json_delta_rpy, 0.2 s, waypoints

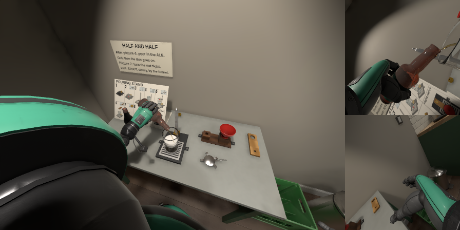R 421 -333 127, 66 67 -33, 71 -71 -1, 96, tips 15 -11 124, 21 104 125, 4 104 126, -12 105 122, -28 103 103. L 390 431 220, 81 41 -43, -57 37 -73, 49, tips 16 -14 124, 21 -77 125, 4 -79 125, -12 -80 122, -27 -81 109. Base. Head 37 41. Camera 90 51 635, 57 46 -68, 61 -79 -3

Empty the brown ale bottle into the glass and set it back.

{"right": {"position": {"x": -0.1, "y": -0.1, "z": 0.1}, "rotation": {"roll": 0.0, "pitch": -0.1, "yaw": 0.0}, "thumb": {"thumb_x": 0.2, "thumb_y": -0.3, "thumb_z": -0.2}, "index": {"index_x": -0.1, "index_y": 0.1, "index_z": 0.0}, "middle": {"middle_x": 0.1, "middle_y": 0.2, "middle_z": 0.0}, "ring": {"ring_x": 0.1, "ring_y": -0.5, "ring_z": 0.0}, "little": {"little_x": 0.1, "little_y": 0.4, "little_z": 0.0}}, "left": {"position": {"x": -0.3, "y": -2.6, "z": 4.9}, "rotation": {"roll": 2.2, "pitch": -0.1, "yaw": 0.0}, "grip": 0.35, "thumb": {"thumb_x": 0.9, "thumb_y": -36.0, "thumb_z": -9.1}, "index": {"index_x": -0.8, "index_y": 20.5, "index_z": -4.2}, "middle": {"middle_x": 0.3, "middle_y": 12.6, "middle_z": -3.4}, "ring": {"ring_x": 0.5, "ring_y": 5.8, "ring_z": -0.6}, "little": {"little_x": 0.0, "little_y": 0.4, "little_z": 0.0}}, "base": {"forward": 0.0, "left": -0.1, "turn_left": 0.0}}
